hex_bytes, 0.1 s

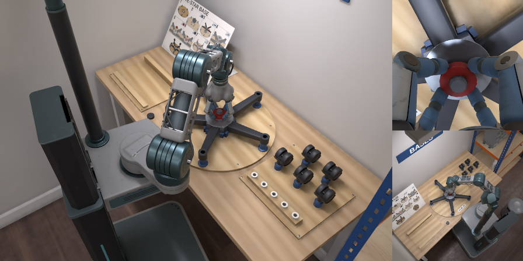R 79 1045 1087, 1 100 -1, 64 -1 -77, 46, tips 0 -31 156, 33 0 157, 0 34 157, -33 0 157. Base. Camera 1130, -1 73 68, 100 1 0

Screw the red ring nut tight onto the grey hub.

800800800800800800B808007CC80D85480081A80086281A79F80081A800800800
